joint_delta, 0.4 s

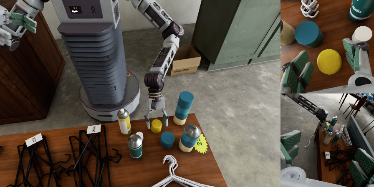R joints 36 38 -13 123 -87 85 -28, 489 -94 492, 15 83 -54, 99 -13 9, 112. L joints 7 52 -22 99 31 -58 -142, 598 431 66, 52 10 -85, 19 -98 0, 78. Torso joints 190. Camera 1003 382 730, -68 -6 -73, -6 100 -2

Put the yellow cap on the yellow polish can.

L499491492483489516500500
